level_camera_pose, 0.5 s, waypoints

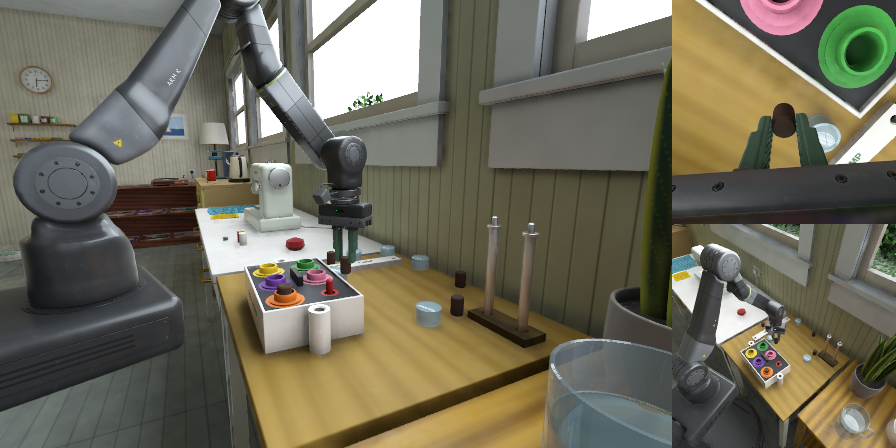R 18 214 738, 0 100 0, -88 0 48, 22. Base. Camera 298, 0 19 98, 100 1 0
R505554435500600500412500548022 B500500500

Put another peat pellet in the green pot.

R487538431500600500412500548019
